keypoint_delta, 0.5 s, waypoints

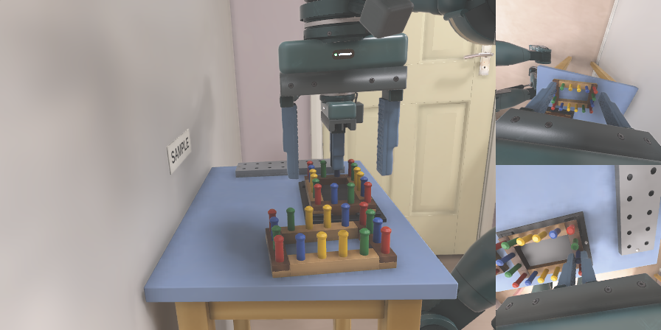R 160 208 673, 0 100 0, 7 0 100, 11. L 85 110 350, 0 100 0, -100 0 7, 80. Base. Camera 1001, -2 29 96, 100 7 0

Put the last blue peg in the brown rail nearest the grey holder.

R500499501499499484501499514 L499500501500500499500500499
